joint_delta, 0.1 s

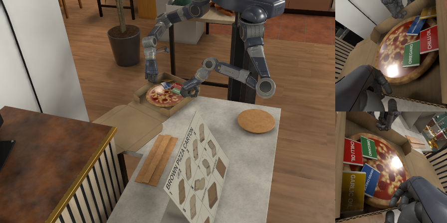R joints 66 62 -98 100 76 -53 -39, 459 -169 31, 12 -5 -99, 39 92 0, 0, tips 17 34 107, 19 56 108, 7 43 74, -10 40 66, -21 39 59. L joints 62 47 -109 122 21 -69 26, 388 90 31, 8 11 -99, -80 60 0, 3, tips 18 -34 107, 18 -60 108, 6 -44 74, -10 -40 66, -22 -39 60. Torso joints 518. Base. Camera 1284 1290 1121, -42 -67 -62, -82 56 -5

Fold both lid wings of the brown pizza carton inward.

R497498498510474503538499t500501498i501497498m500500501r500500500l500500500 L505519512488536523472498t500497500i500501500m500500500r500500500l500500500 B500500500
